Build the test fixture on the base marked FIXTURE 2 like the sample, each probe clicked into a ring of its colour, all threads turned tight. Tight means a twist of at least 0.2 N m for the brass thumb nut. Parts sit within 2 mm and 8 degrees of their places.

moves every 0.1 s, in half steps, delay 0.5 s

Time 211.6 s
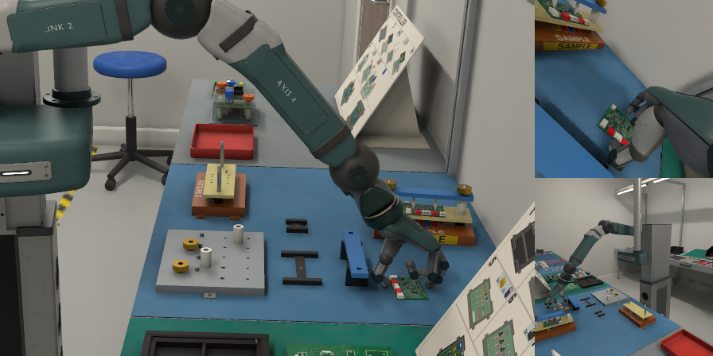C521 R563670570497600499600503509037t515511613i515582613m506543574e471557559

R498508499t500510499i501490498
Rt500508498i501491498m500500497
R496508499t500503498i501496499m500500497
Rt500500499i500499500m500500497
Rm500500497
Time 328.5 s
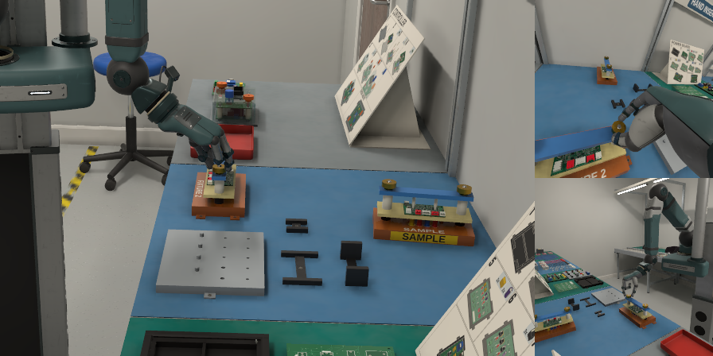C521 R483644641533589532578494438015t512526624i517567625m507545562e428512641

R485444502481480509500
R485446500481480509500
R487448503481478507500
R487450503481478507500
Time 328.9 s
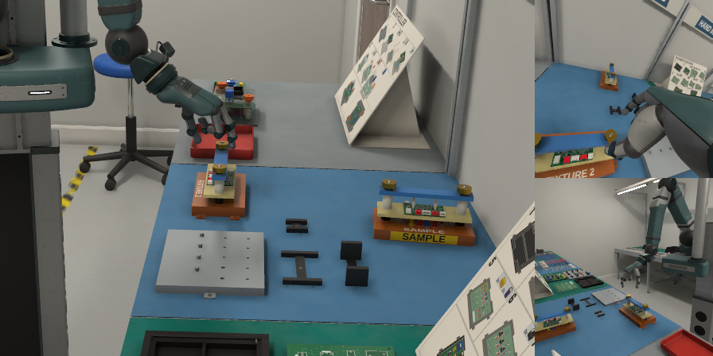C521 R479632641524594524586491450041t515508624i516585625m506544572e412501644

R485456502481478509500
R487472503483478510500
R489494501485480509500
R496540501491488504500
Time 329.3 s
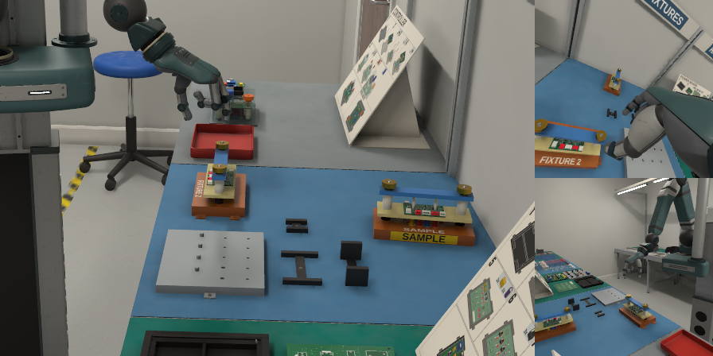C521 R476621640516598514593490464040t515509624i515585625m506544574e399495646

R499580502
R502576501
R500552500
R496526501
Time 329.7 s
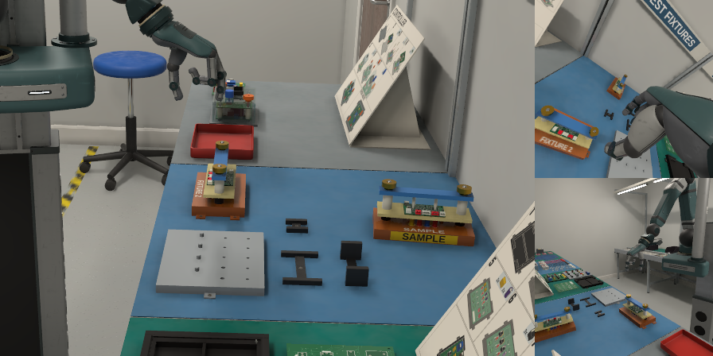C521 R473612641508600503598493481040t515509624i515585625m506544574e387492648

hold
hold
hold
hold
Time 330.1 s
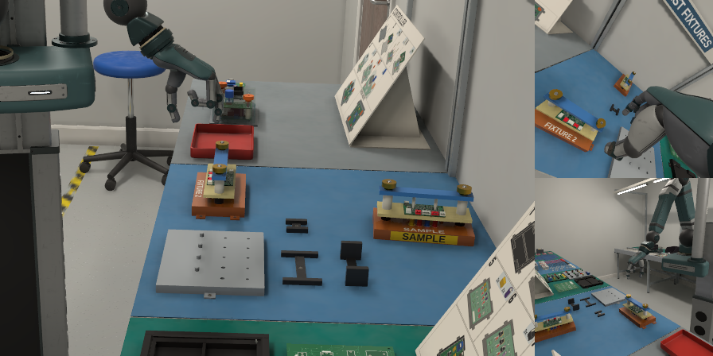C521 R472625640506600499599494487040t515509624i515585625m506544574e400496646

hold
hold
hold
R498498501
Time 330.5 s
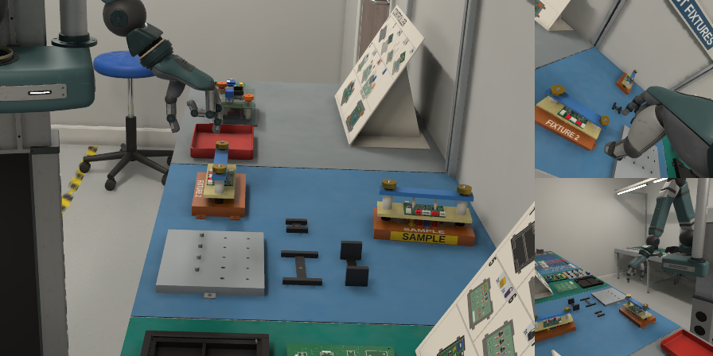C521 R472628641506600499599494487040t515509624i515585625m506544574e404497646

hold
R500500500
hold
hold
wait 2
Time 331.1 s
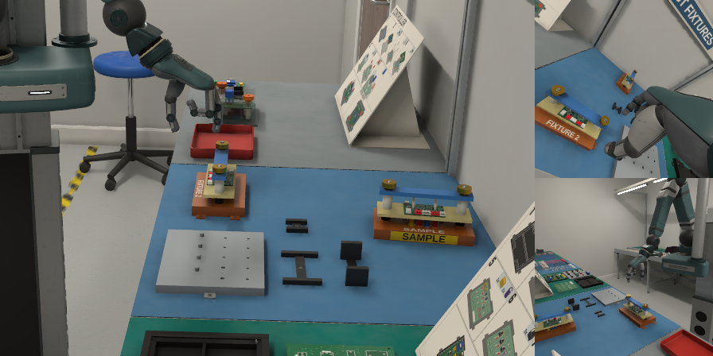C521 R472628641506600499599494487040t515509624i515585625m506544574e403497646

hold
hold
hold
hold
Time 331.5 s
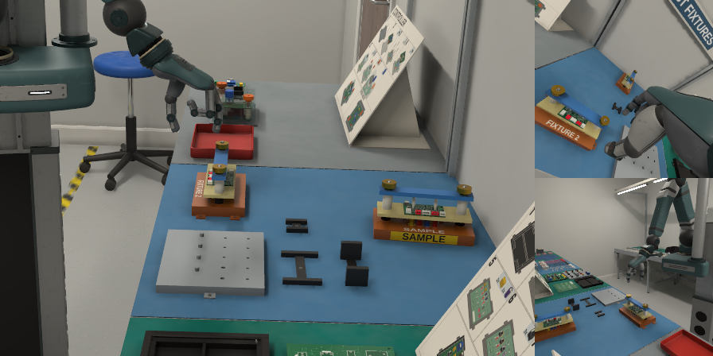C521 R472628641506600499599494487040t515509624i515585625m506544574e403497646

hold
hold
hold
hold
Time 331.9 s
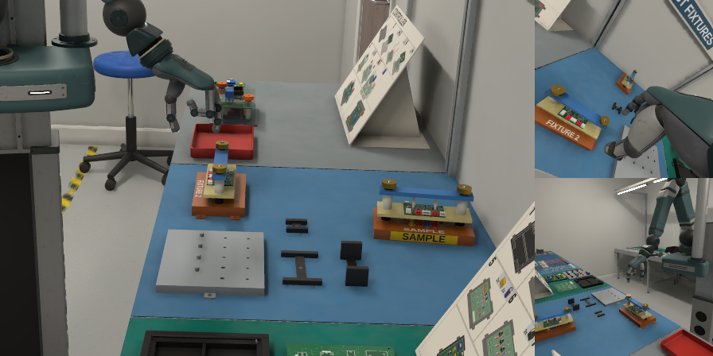C521 R472628641506600499599494487040t515509624i515585625m506544574e403497646

hold
hold
hold
hold
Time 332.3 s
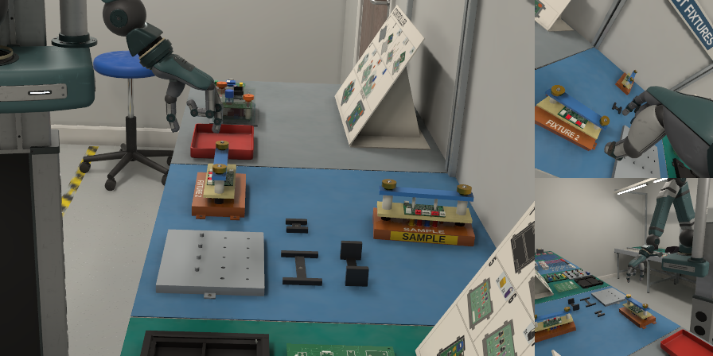C521 R472628641506600499599494487040t515509624i515585625m506544574e403497646

done
